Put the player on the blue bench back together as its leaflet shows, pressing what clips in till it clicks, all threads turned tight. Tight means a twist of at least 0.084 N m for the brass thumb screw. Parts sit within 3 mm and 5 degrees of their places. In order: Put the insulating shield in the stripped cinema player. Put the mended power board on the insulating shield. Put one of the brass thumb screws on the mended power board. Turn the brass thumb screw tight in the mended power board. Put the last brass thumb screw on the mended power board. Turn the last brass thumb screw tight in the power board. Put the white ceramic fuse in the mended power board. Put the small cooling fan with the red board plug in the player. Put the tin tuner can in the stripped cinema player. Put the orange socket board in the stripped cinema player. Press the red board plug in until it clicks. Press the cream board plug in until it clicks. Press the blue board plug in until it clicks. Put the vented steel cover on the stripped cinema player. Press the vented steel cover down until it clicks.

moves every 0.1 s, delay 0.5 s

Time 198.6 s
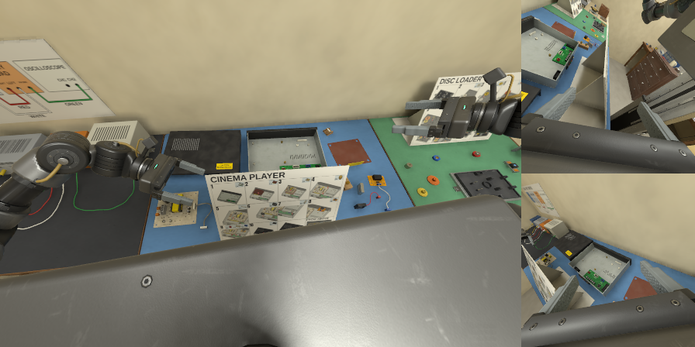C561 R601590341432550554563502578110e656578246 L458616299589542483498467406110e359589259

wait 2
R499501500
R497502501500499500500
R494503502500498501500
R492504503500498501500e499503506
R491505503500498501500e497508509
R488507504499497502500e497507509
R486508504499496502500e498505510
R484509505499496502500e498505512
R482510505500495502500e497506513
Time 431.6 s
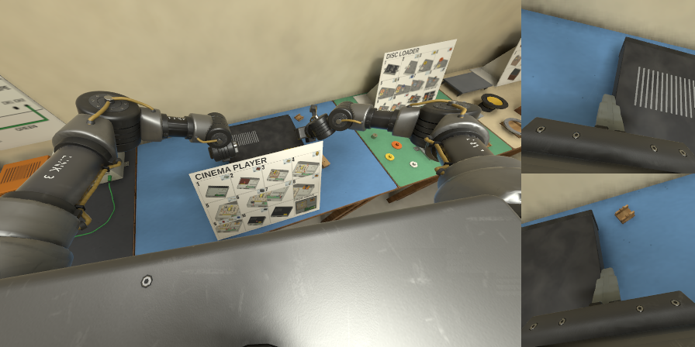C561 R550663388485582556596499527000e613580322 L462662364483582555596502528000e423570316

R494506498
hold
hold
R494502498 L505501500
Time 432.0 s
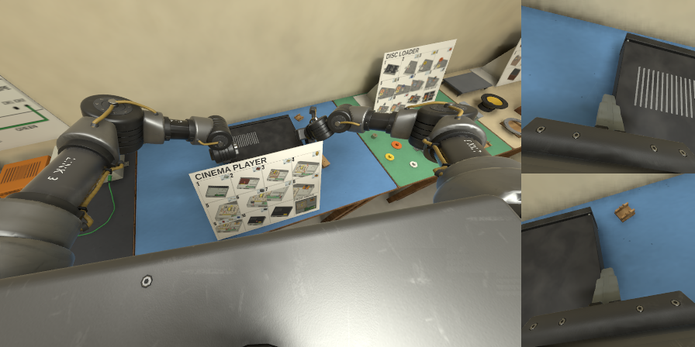C561 R550665389485581556596499527000e612581322 L462665364482581556596502528000e423572316

R494498498 L505498500
L505497500
R494497498
hold
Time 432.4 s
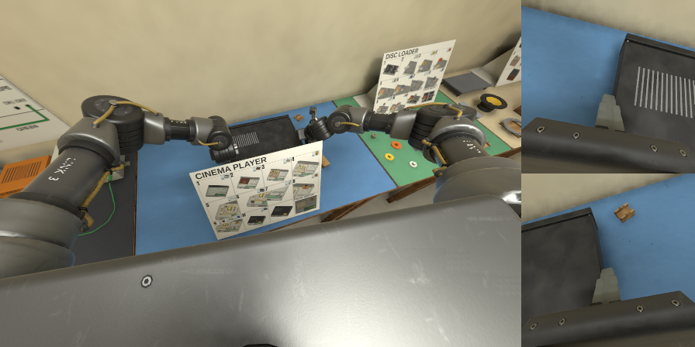C561 R550665389485581557596499527000e612581323 L462665365482581556596501528000e423572316

hold
hold
hold
R497497499 L502497499
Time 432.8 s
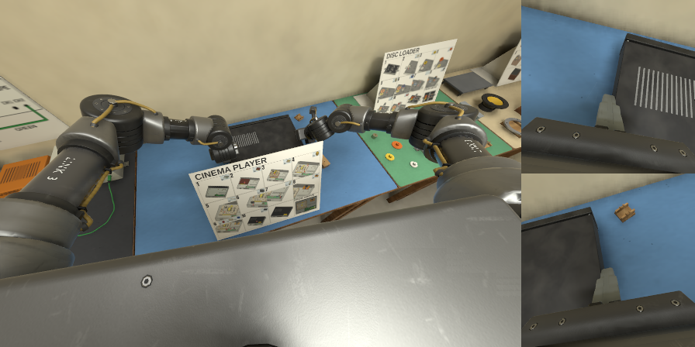C561 R550664388485581556596499527000e612581322 L462664364482581555596502528000e423572316

R501495500 L498495498
R504492501 L495493498
R507491502 L492492497e492491501
R509487502 L491487497
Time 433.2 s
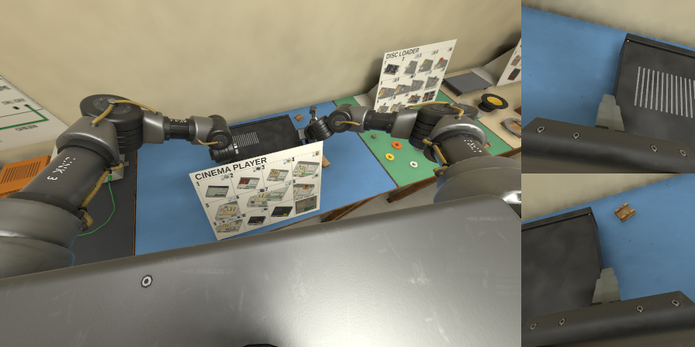C561 R550664388485581556596499527000e612581322 L462664364482581555596502528000e423572316

R510480503 L490480498
R512470503 L488471497
R513465503 L486465496
R513464503 L487465496
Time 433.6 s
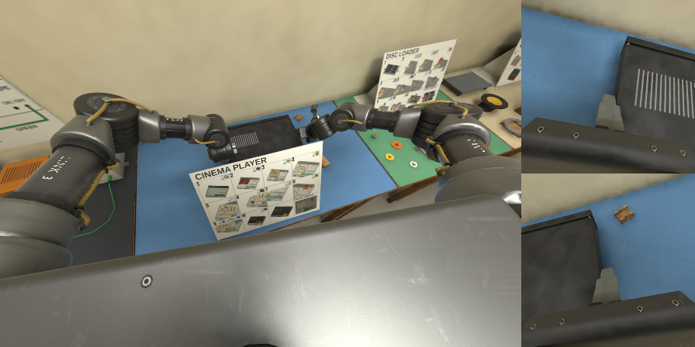C561 R551662389484581556596500528000e613580322 L461662363483581556596501528000e421571316

R511470503 L489470496
R506483502 L493483498
hold
R500500501 L500500501
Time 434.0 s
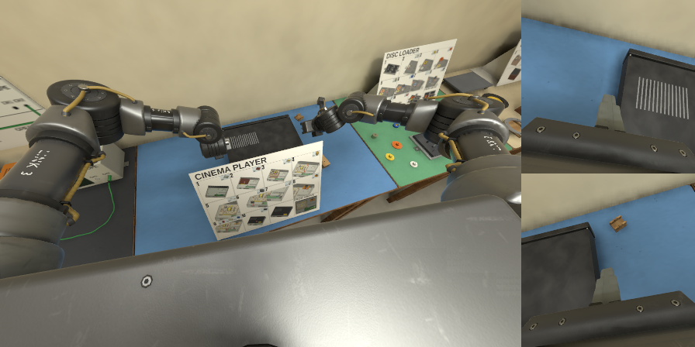C561 R556653390484581556596500528000e618575321 L456652362484581556596500528000e416564316

hold
hold
R487502495499500500500
R472504491e482501512
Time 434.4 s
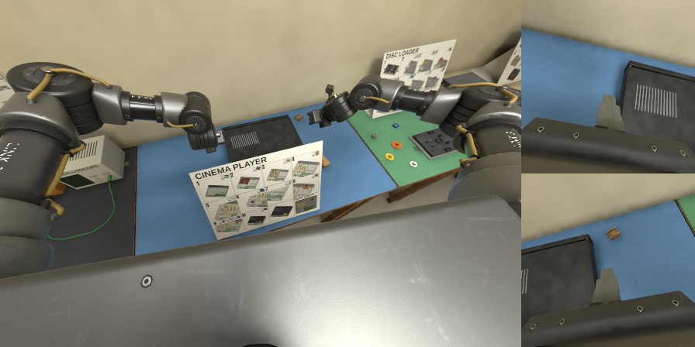C561 R559643391484581556596500528000e622568320 L452642361484581556596500528000e411556316

R460507488498500499500
R454508487498501499500
R451509485497500499500
R451508485497500499500
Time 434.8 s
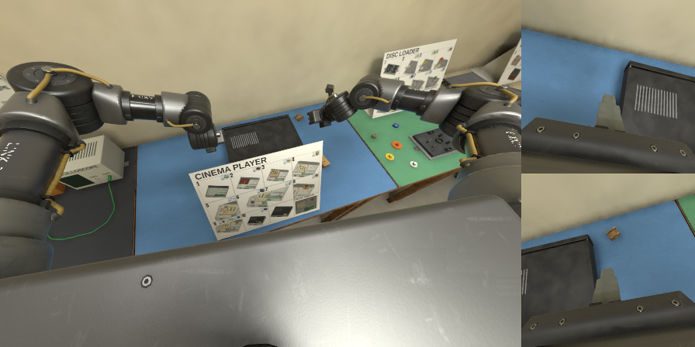C561 R558643391484582556596500528000e621568321 L452642361483581556596501528000e411556316

R452508485
R452508484498501499500
R453508485497501499500
R454508486497500499500
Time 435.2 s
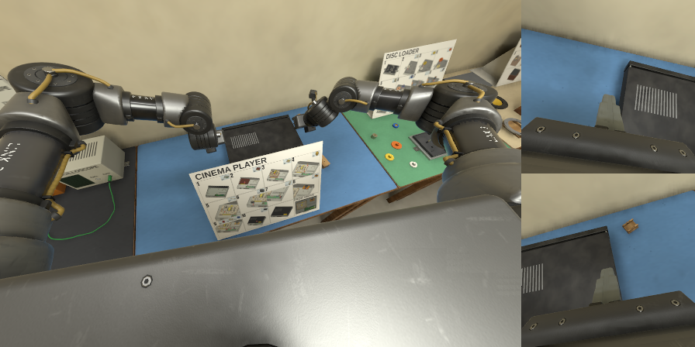C561 R542646386485583554596500527000e612570326 L453643361483581556596501528000e411556316

R462507488
R471507491499500500500
R484508494
R493511497
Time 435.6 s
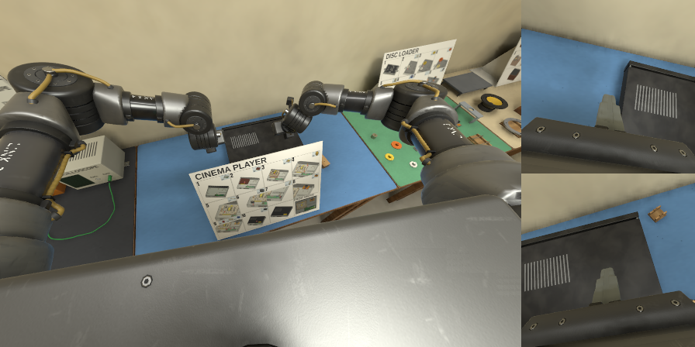C561 R522649380486585551596500527000e594574333 L452643361483581556596501528000e411556316

R498512499
R499511500
R500507500
hold
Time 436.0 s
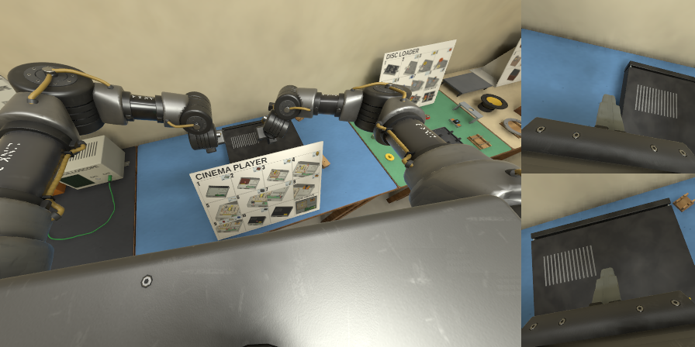C561 R507653375486586548596500527000e577578336 L453643361483581556596500528000e411556316

hold
hold
R500503500
R500505500
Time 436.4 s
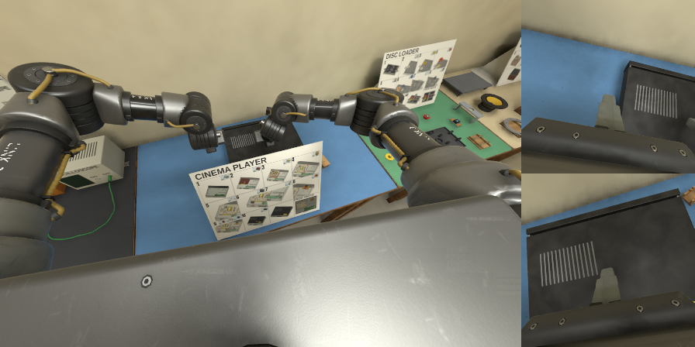C561 R506657375486586548596500527000e576580335 L453643361483581556596501528000e411556316

R500507499
R500506499
R500507499499500500500
R500508500
R500511500e496502500
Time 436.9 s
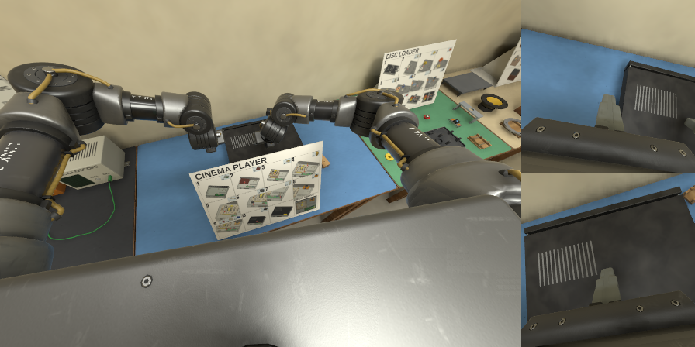C561 R506659375486586549596500527000e576581335 L453643361483581556596501528000e411556316

R500513500499500499500
R500514500
hold
hold
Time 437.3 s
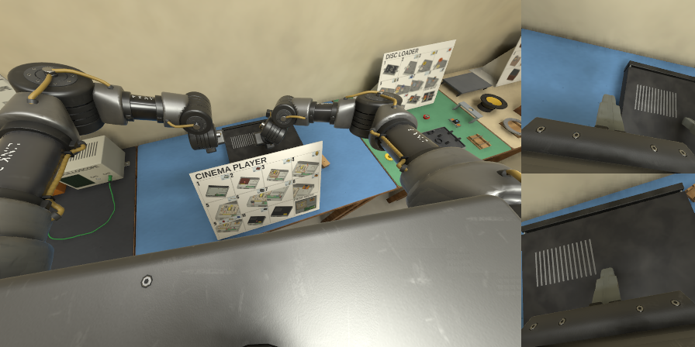C561 R506660376486586549596500527000e576582335 L452643361483581556596501528000e411556317

R500508500
R500502500
R500496500
R500489500
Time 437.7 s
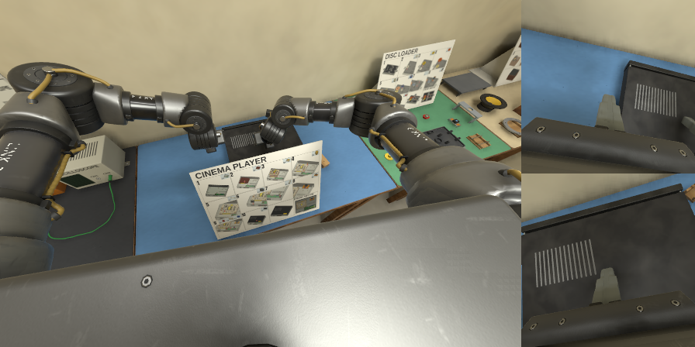C561 R506660376487586549596500526000e575581336 L452642361483581556596500528000e411556317

R501481497
R502476493
R502468491
R503462490500500500500e501473507
R503462490e499462509
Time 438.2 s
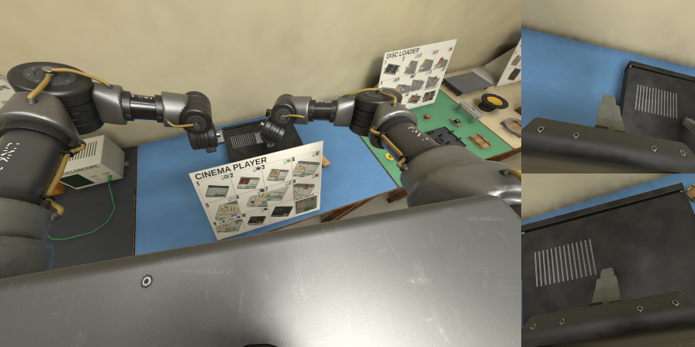C561 R507658375487587548596500527000e576579335 L453643361483581556596501528000e411555315

R503468490e498458509
R502480493e497472505
Re498488502
R500500500
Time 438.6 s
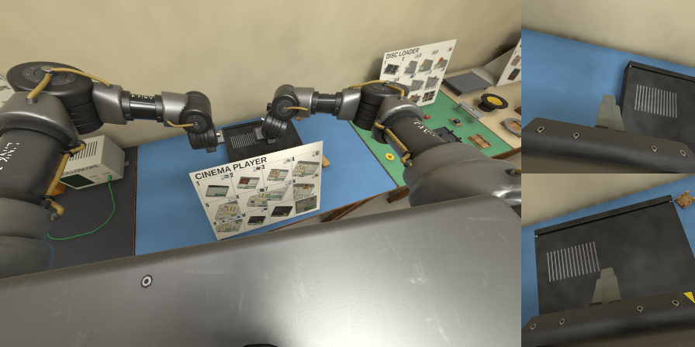C561 R507649373487587548596500527000e577575337 L453642361483581556596501528000e411555316

hold
hold
R513506506501500500500 L507512501
R528512512502500500500 L514524503
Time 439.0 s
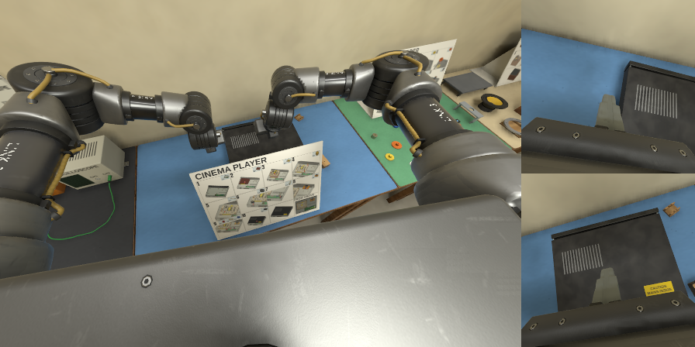C561 R508636369486586548596500527000e576561340 L453642361483581556596501528000e411556316

R542517518502500501500 L518531504499501499500
R548519521502500502500 L518528505e516518501
R550521522503500501500 L511518503
R548520521503499501500
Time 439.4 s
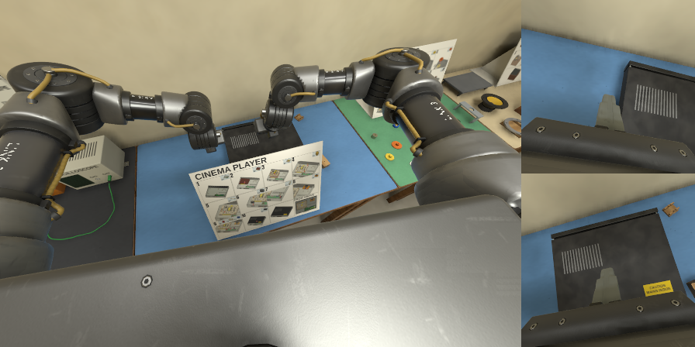C561 R508636369487587548596500527000e576561339 L453643361483581556596501528000e411556316

R547519521503499501500
R547519521503500501500e536507481
R542518519503500501500e528504484
R535515515
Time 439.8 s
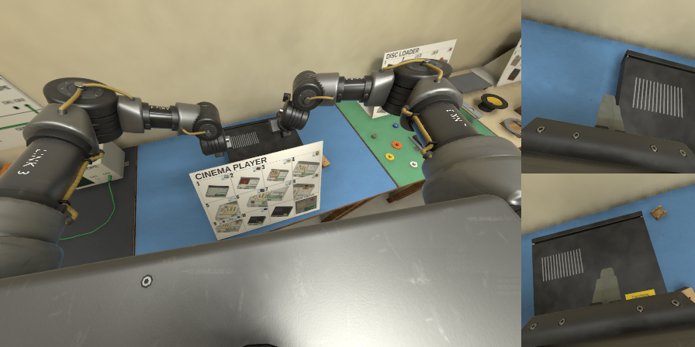C561 R523642376486585550596500526000e592565336 L459653363484582555596500527000e417563316

R520508509502500500500
R507503503501500500500
hold
hold
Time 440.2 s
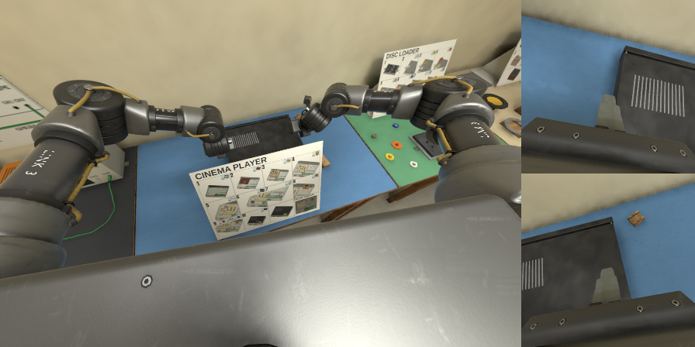C561 R543651385485583553596500527000e609569328 L460655363485582555596500527000e419564317

hold
R498513499 L502510500
R496525499 L502518501
R495525498 L501521500
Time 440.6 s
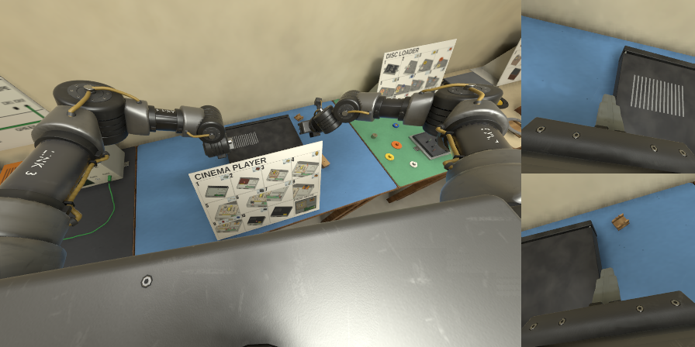C561 R553655389485582555596500527000e614570324 L460655363485582555596500527000e418564316

R496515499501500501500 L501517500
R498507499 L502513500
R500502499 L503508500
hold
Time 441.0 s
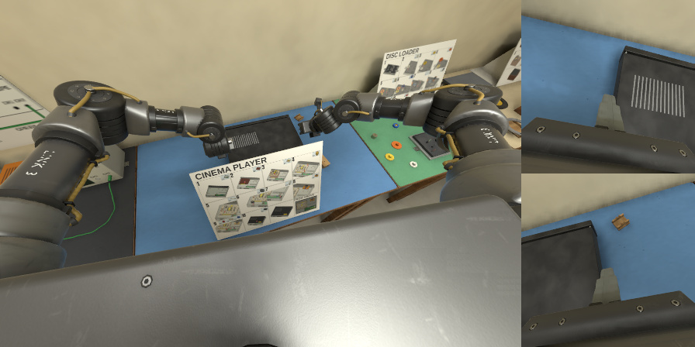C561 R552657389485582555596500527000e614572325 L460656363485582555596500527000e419565317

hold
L500500500
hold
hold
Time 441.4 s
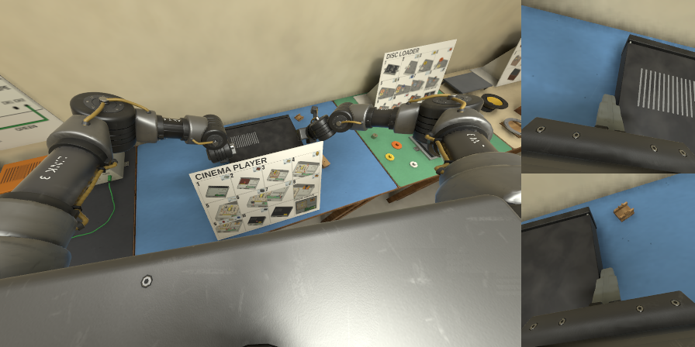C561 R551665389484582556596500527000e612576324 L461664363485582555596500527000e421571315

R499500499 L502499500
R497500498500500499500 L504499501
R495500498 L505500502501500500500
R495499498 L504500502
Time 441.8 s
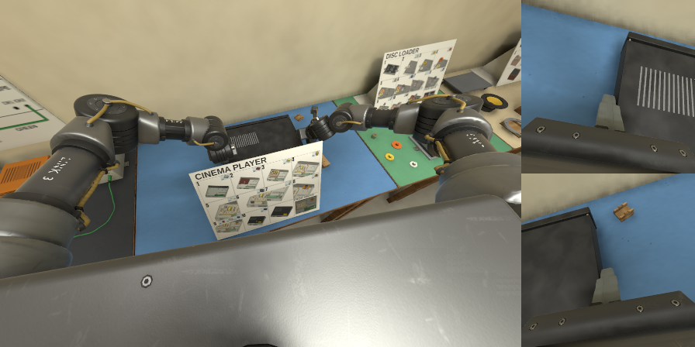C561 R551665389484581556596500527000e612576324 L461665363485582555596500527000e421571316

R495499499499500500500
hold
R495499499
hold
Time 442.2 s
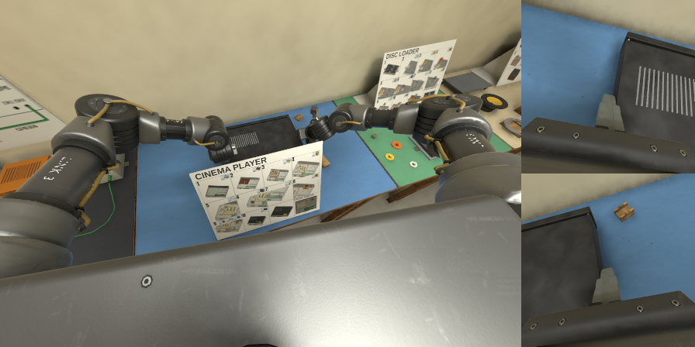C561 R550665388484582556596500527000e612577324 L462665364485582555596500527000e421571316

hold
R495497499 L504498500
R495495499 L504496500
R495493499 L504493501
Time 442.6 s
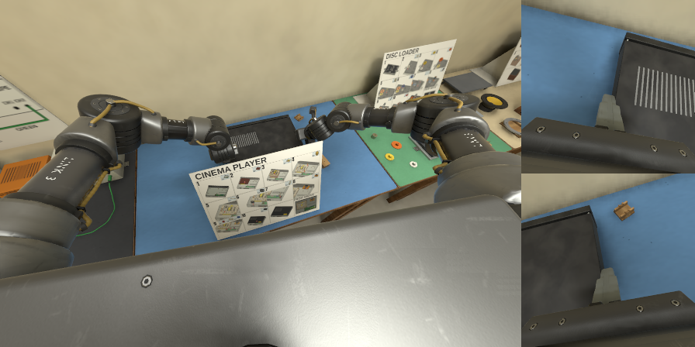C561 R550665388486582555596499526000e611577325 L462665364484582556596500527000e422572316

R495492499 L504492501
R495494500 L503494502
R495497501500500501500 L503496504500501499500
L503498504
R495499500
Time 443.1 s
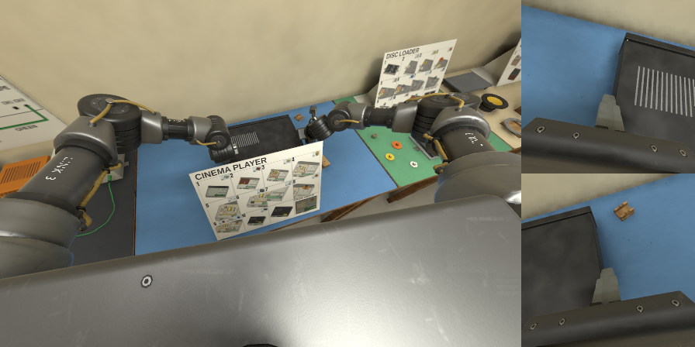C561 R550664388486582555596499526000e611576325 L462664364484582555596501527000e422571315

hold
hold
R495500498 L504500500
R495502498 L504502500
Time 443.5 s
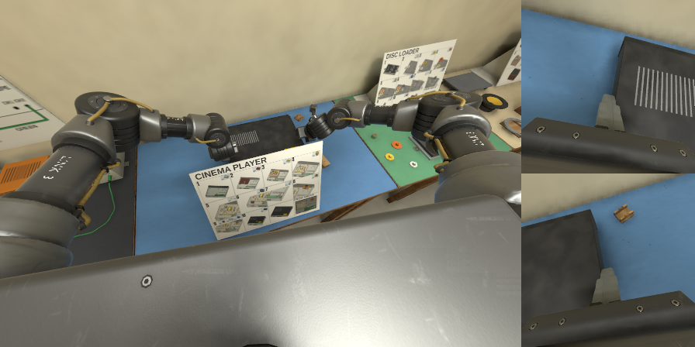C561 R550663389486582555597498526000e611575325 L462663365484582555596501527000e422570316

R495504498 L504503500
R495504498 L504503500
R495503498 L504503500
R494505498 L504505500
R494507498 L504507500
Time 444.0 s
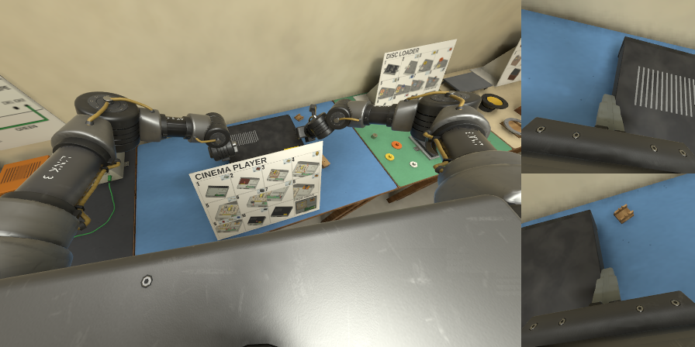C561 R550663389487582555597498526000e610576325 L462663365484582555596501527000e422570316

R494508498 L504509501
R494509498499499501500
hold
L505506501
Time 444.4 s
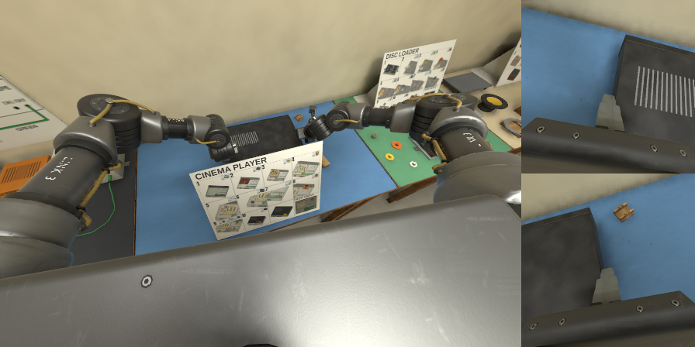C561 R550664389487582556597498526000e610577326 L462664365484582556596501527000e422571316

hold
hold
R494502499 L505502501
R494498499 L505499501
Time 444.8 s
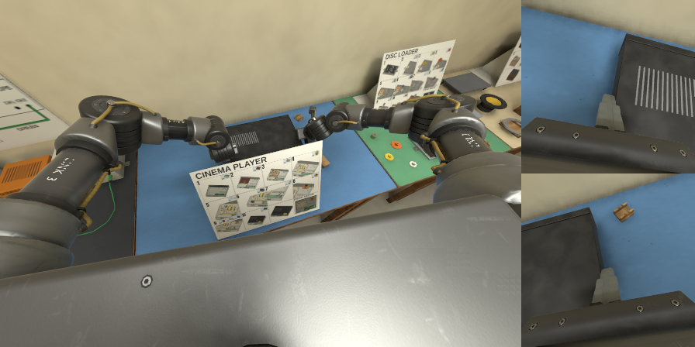C561 R550665390486581556597499525000e610577326 L462665366484581556596500527000e422572317

L505498501
R494497499
hold
hold
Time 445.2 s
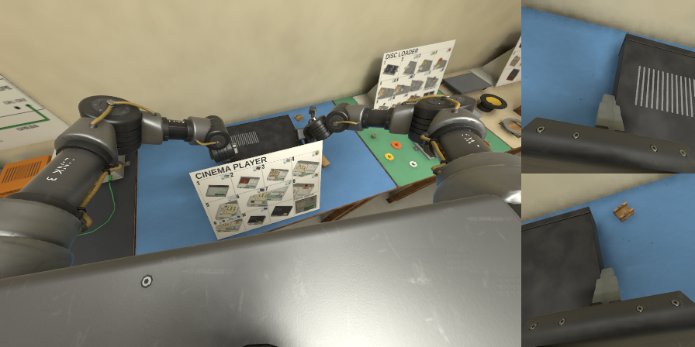C561 R550665390486581556597499525000e610578326 L462665366484581556596500527000e422572317

R498496500 L501496500
R501494501 L498494499
R504492502 L495492498
R508493501 L492493497
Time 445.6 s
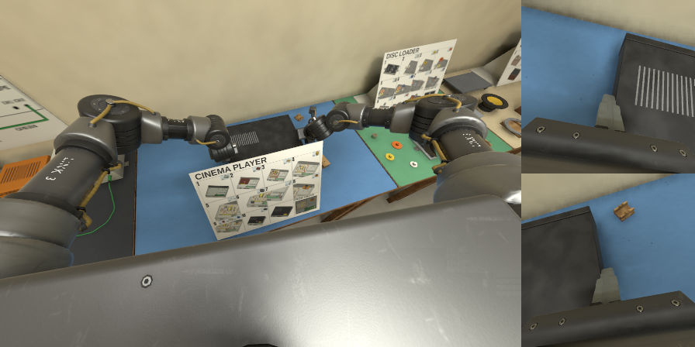C561 R550665389487582555597499526000e610577325 L462665365484582555596501527000e422572316

R509487502 L491487498
R510480503 L490480497e490483501
R512471503 L488471497
R513465503 L487465496
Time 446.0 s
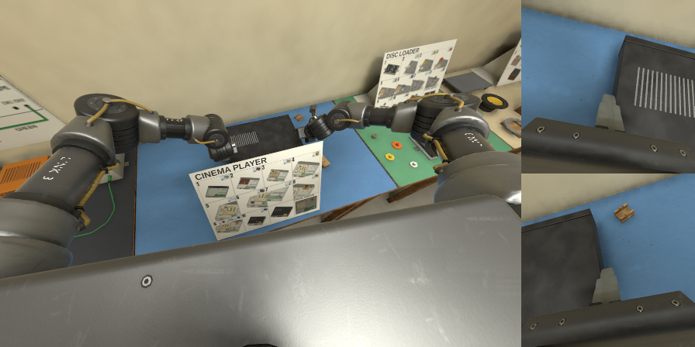C561 R550664389485582555597499526000e611576325 L461664365485582555596500526000e421571315

R513464503 L486464496
R511470503 L488470496
R506482502 L493483498
Re501493501
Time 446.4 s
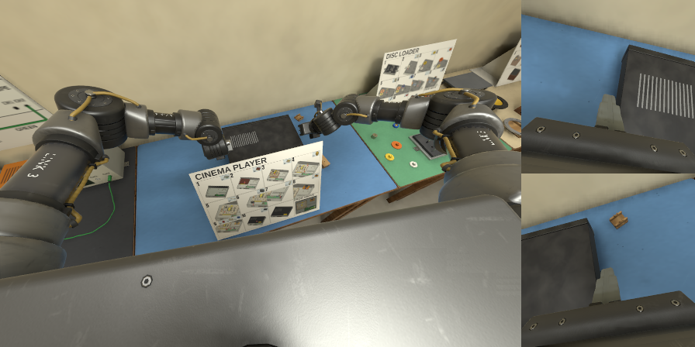C561 R554657390485582555596500526000e614573324 L457657364485582556596500526000e417567316

hold
L500500501
hold
R500500499500500500540 L500500500500500500540
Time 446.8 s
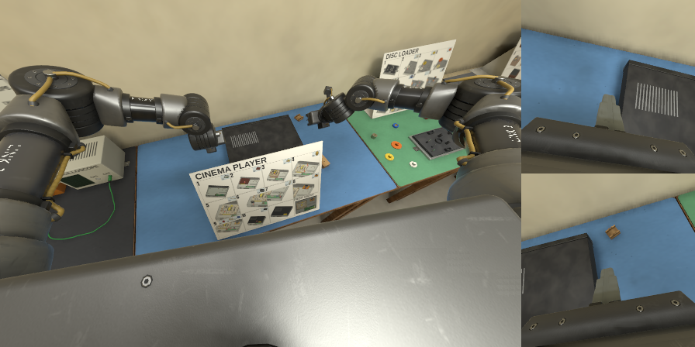C561 R559644392485582555597500526000e620565323 L452644362485582556596499526000e410557316

R500500499500500500540 L500500500500500500540
R500500500500500500540 L500500500500500500540
R500500500500500500540 L500500500500500500540
R500500500500500500540 L500500500500500500534
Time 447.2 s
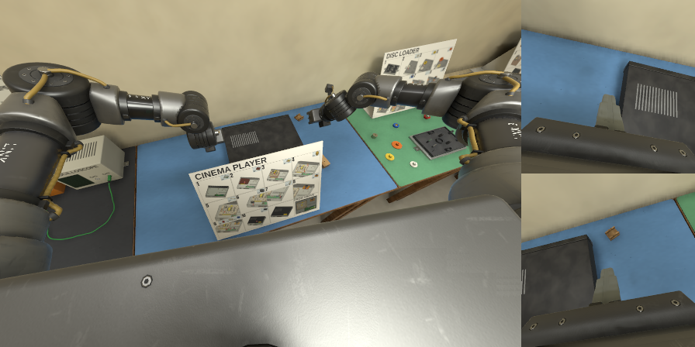C561 R559643392485582555596500526000e620563322 L452643362485582556596500526000e410556315

R500500500500500500532
hold
hold
hold
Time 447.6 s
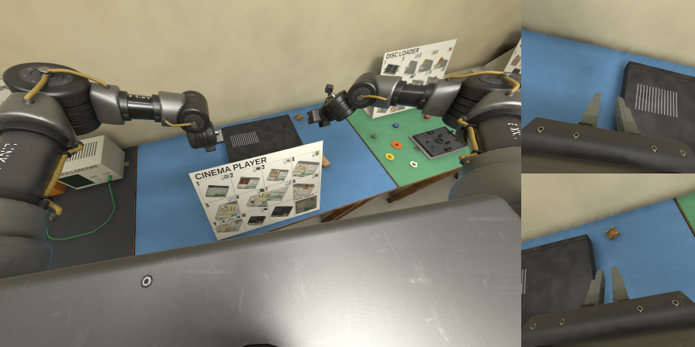C561 R559643392485582555596500526021e620563323 L452643362485582556596500526033e410556315

hold
hold
hold
hold
